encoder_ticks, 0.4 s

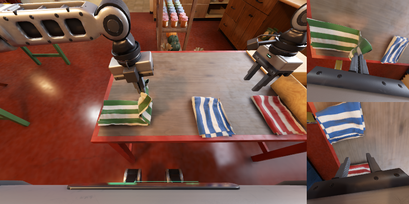R joints 116 68 -119 100 99 -85 -61, 419 -370 953, -4 0 -100, 100 1 -4, 49. L joints 94 31 -90 113 95 -81 82, 376 41 962, 0 -17 -99, 0 -99 17, 3. Torso joints 391. Base. Head 0 54. Camera 113 0 1254, 58 0 -81, 0 -100 0
3368,2827,690,3190,3180,1077,1349,49,3118,2402,1025,3332,3133,1127,2978,3,391,0,0,2048,2048,2666

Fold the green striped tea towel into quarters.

3368,2827,690,3191,3180,1077,1350,49,3091,2464,1032,3360,3123,1163,2943,4,391,0,0,2048,2048,2665
